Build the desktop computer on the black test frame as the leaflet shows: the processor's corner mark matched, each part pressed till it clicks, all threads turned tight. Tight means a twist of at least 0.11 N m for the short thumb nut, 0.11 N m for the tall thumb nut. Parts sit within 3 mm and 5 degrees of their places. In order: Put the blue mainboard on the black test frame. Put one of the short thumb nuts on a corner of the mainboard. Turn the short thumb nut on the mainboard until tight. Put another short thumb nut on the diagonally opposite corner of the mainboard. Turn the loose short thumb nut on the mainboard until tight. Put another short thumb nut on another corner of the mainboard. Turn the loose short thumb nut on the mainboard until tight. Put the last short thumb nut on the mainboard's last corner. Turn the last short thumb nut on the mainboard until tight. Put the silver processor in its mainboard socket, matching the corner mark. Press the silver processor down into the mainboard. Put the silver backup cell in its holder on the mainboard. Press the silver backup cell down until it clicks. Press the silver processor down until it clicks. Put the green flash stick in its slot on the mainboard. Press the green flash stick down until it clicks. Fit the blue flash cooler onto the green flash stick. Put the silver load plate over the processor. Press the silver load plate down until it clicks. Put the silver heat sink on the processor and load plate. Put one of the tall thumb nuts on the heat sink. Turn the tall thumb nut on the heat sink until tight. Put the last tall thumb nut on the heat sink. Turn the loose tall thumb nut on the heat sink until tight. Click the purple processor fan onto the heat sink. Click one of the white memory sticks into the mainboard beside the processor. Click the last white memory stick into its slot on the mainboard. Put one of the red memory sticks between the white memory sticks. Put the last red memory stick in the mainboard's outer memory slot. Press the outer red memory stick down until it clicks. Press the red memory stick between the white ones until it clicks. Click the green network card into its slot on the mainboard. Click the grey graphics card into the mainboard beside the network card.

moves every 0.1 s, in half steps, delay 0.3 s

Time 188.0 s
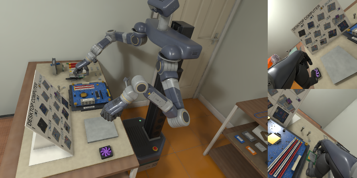C536 R427676511500600496406499466020t517522607i517570608m506544565r490541558l479541552e466622600 L494653395500600500594500535009t518471607i517436608m506456574r490460566l478461559e581648402

R539506395e466512392
R533522415e480518409
R521546445e495526442
R511552472498498501500
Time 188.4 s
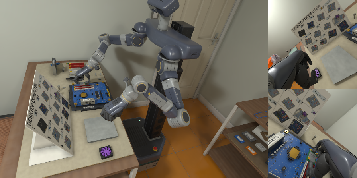C536 R435677487501600496406499466020t517522607i517570608m506544565r490541558l479541552e456625578 L494653395500600500594500535009t518471607i517436608m506456574r490460566l478461559e581648402

R505538492
R503520501
hold
hold
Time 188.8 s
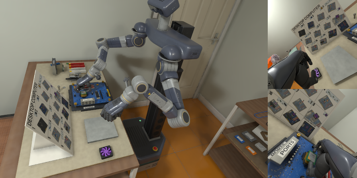C536 R438686479500600495406499465020t517522607i517570608m506544565r490541558l479541552e456630570 L494653395500600500594500535009t518471607i517436608m506456574r490460566l478461559e581648402

hold
hold
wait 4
R501500502
R499500503
